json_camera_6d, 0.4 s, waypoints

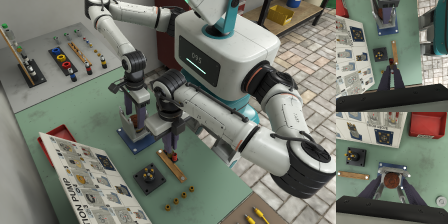R -131 25 900, -10 71 70, -60 -60 53, 77. L 8 108 712, 1 65 76, 80 -47 38, 11. Base. Camera 815, -1 -65 -76
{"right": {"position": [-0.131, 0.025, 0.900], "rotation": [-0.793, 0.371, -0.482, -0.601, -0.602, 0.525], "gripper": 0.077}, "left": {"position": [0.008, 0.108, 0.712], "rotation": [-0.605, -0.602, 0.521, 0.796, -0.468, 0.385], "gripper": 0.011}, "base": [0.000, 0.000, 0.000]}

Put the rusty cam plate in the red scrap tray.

{"right": {"position": [-0.131, 0.027, 0.902], "rotation": [-0.793, 0.371, -0.483, -0.601, -0.602, 0.526], "gripper": 0.077}, "left": {"position": [0.008, 0.108, 0.712], "rotation": [-0.605, -0.602, 0.521, 0.796, -0.468, 0.385], "gripper": 0.000}, "base": [0.000, 0.000, 0.000]}
